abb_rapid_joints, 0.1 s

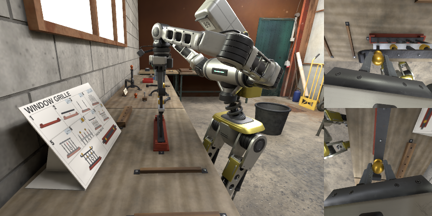R joints 145 42 -124 113 -52 83 148, 364 -180 274, 0 0 -100, 100 -2 0, 30. L joints 109 19 -86 83 -73 102 -147, 452 53 274, 0 0 -100, -55 -84 0, 30. Torso joints 416. Base. Camera 729 725 408, -37 -88 -30, -92 38 1
T_ROB_R: MoveAbsJ [145.4,42.2,-124.5,113.3,-52.2,83.3,147.8], vmax, fine, tool0;
T_ROB_R: g_MoveTo 30.4;
T_ROB_L: MoveAbsJ [109.3,19.3,-86.1,83.0,-72.8,102.1,-147.0], vmax, fine, tool0;
T_ROB_L: g_MoveTo 30.4;
Set_torso [416.4];
Set_base [0.0,0.0,0.0];

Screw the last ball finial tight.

T_ROB_R: MoveAbsJ [147.2,41.0,-126.9,113.2,-50.7,82.0,162.5], vmax, fine, tool0;
T_ROB_R: g_MoveTo 0.0;
T_ROB_L: MoveAbsJ [108.2,19.2,-84.5,83.0,-74.0,103.1,-162.7], vmax, fine, tool0;
T_ROB_L: g_MoveTo 0.4;
Set_base [-0.1,0.0,0.0];
